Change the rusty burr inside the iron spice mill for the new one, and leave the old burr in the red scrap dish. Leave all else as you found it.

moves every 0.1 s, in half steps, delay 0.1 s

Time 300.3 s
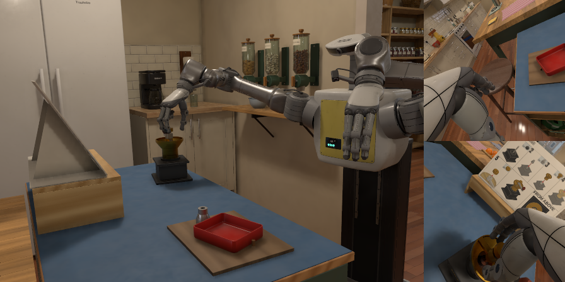C512 R467552582500600500423500436051t514520634i526587635m507586636r489543571e519511682 L581548452500600500550500587104t509510633i525388635m506387635r489387631e674519441

R538498539
R516498551m499495499
R487498550i500499500
R466502544
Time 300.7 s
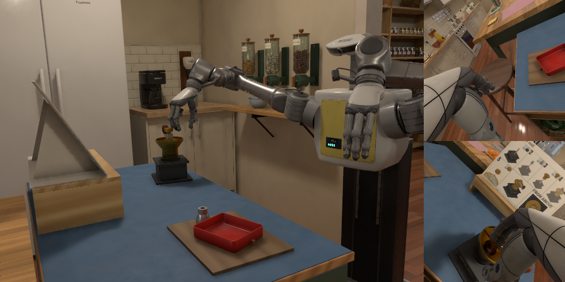C512 R473551590499600500424499435046t514520634i525582635m507580634r489543571e526510689 L581547452500600500550500587104t509510633i525388635m506387635r489387631e674519441

R453502530
R450500514m500501501
R453498490m500502501
R462500466i500507501m500503500
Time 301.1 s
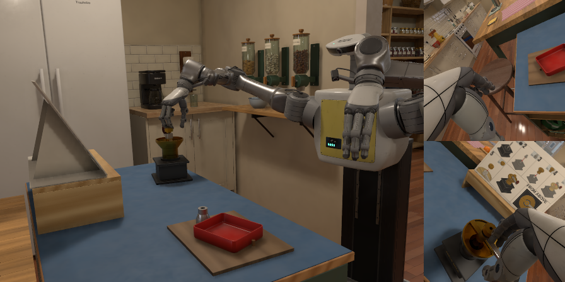C512 R464551596500600500424500436041t514520634i525575634m507579635r489543571e527511690 L581547452500600500550500587104t509510633i525388635m506387635r489387631e674519441

R490500449i502511502m500502500
R519500443i503514502
R546498445i503510501
R554494460i502500500
